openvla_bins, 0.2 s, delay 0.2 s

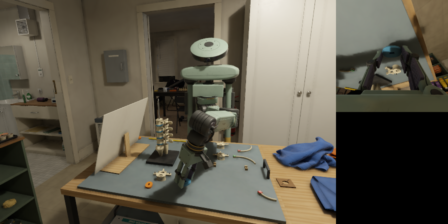R 66 253 737, -19 88 43, -79 12 -60, 46. Base. Camera 1355, -4 -97 -24

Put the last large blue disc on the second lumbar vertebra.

117 89 143 132 108 127 81 128 128 128
